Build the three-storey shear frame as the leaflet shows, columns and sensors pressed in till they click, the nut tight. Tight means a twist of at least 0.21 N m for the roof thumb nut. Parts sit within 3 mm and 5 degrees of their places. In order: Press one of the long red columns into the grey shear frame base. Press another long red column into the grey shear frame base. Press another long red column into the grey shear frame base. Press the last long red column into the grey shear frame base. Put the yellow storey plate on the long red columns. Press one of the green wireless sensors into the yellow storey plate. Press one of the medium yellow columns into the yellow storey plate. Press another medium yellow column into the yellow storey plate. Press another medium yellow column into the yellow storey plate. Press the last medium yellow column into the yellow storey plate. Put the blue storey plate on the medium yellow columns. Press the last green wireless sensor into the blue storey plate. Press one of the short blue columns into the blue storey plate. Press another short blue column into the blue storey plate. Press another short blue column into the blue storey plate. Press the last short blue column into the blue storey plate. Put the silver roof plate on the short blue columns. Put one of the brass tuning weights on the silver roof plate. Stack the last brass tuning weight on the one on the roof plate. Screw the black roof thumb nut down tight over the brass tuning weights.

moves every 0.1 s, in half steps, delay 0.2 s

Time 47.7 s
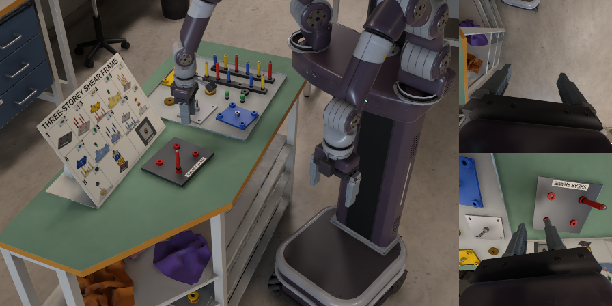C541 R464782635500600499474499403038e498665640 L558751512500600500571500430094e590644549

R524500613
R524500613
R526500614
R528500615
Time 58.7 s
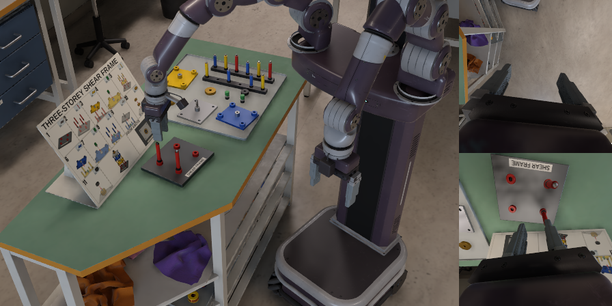C541 R444783615500600500473499404038e490678630 L558751512500600500571500430094e590644550

R549500605
R551500606
R551500606
R550500608e522484561 Le498500499
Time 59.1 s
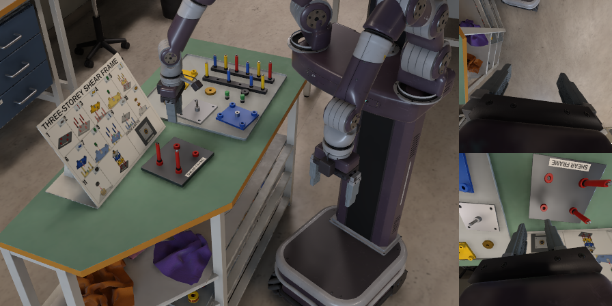C541 R454782636500600499474499404038e493669642 L558751512500600500571500430094e590644549

R550500608
R551500606
R551500606
R552500609
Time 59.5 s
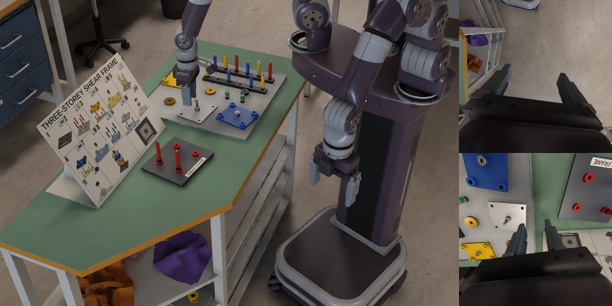C541 R464783658500600499474499404038e497664655 L558751512500600500571500430094e590644549

R552500609
R551500606
R552500609
R552500609
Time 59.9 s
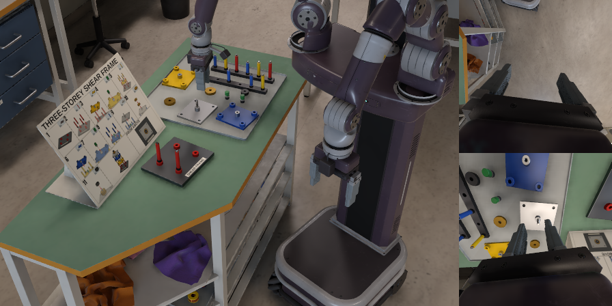C541 R475783680500600499474499404038e502662670 L558751512500600500571500430094e590644549

R552500609504502500500
R551500606
R552500607
R552500607
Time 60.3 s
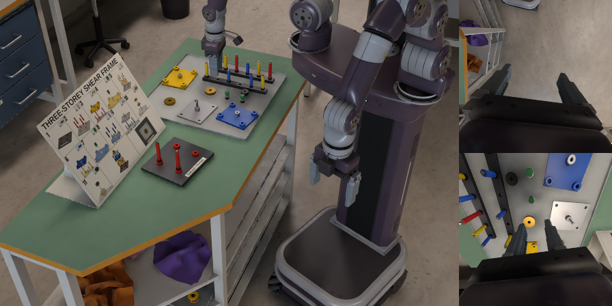C541 R486783702500600499473499404038e509662684 L558751512500600500571500430094e590644549

R551498606
R548500601
R543500591
R534498570
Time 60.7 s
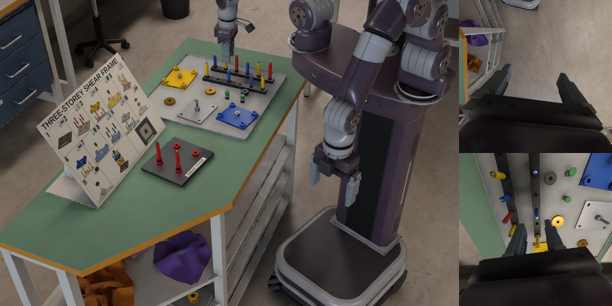C541 R496783724500600499473499404038e517664698 L558751512500600500571500430094e590644549

R523498547
R514498524
hold
hold
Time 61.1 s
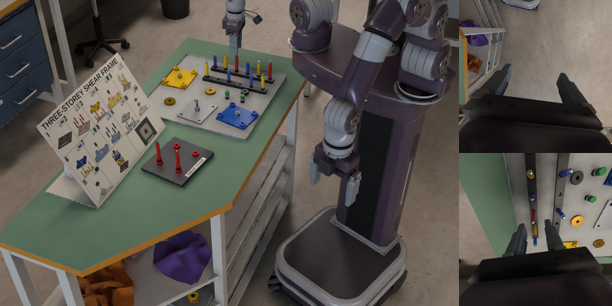C541 R502784736500600499473499404038e522667706 L558751512500600500571500430094e590644549

hold
hold
R502522501
R502544501
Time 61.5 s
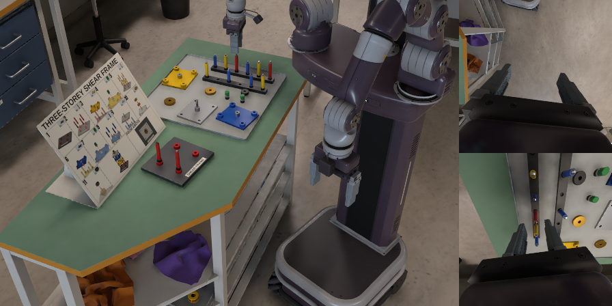C541 R502784737500600500473500404038e522667706 L558751512500600500571500430094e590644549

R502554501
R502550501
R503538499
R503522499
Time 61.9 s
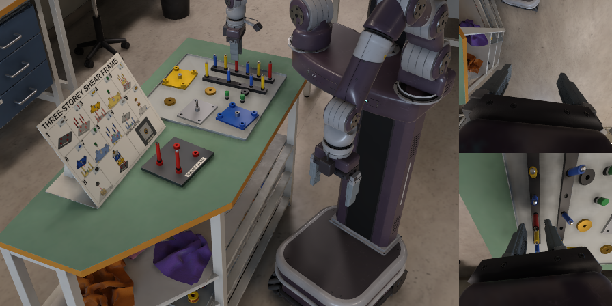C541 R502793737500600500473500404038e521673708 L558751512500600500571500430094e590644549

R503510499
hold
hold
R501498498500500500462
